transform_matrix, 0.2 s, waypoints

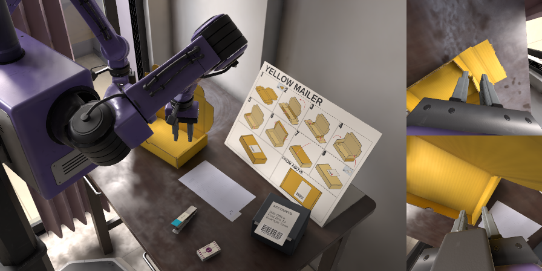R 443 -94 87, 0 0 -100, 58 -81 0, 33. L 436 161 89, 0 -5 -100, 67 74 -4, 26. Base. Camera -250 -766 957, 56 48 -67, 65 -76 0
right matrix: 0.814 0.580 0.002 0.443 0.580 -0.814 0.002 -0.094 0.003 0.000 -1.000 0.087; gripper: 0.033
left matrix: -0.743 0.670 0.001 0.436 0.669 0.742 -0.049 0.161 -0.033 -0.036 -0.999 0.089; gripper: 0.026
base: 0.000 0.000 0.000

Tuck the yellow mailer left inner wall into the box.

right matrix: 0.470 0.883 0.001 0.443 0.883 -0.470 0.002 -0.075 0.002 0.000 -1.000 0.088; gripper: 0.070
left matrix: -0.951 0.309 0.000 0.445 0.308 0.949 -0.072 0.197 -0.022 -0.068 -0.997 0.076; gripper: 0.035
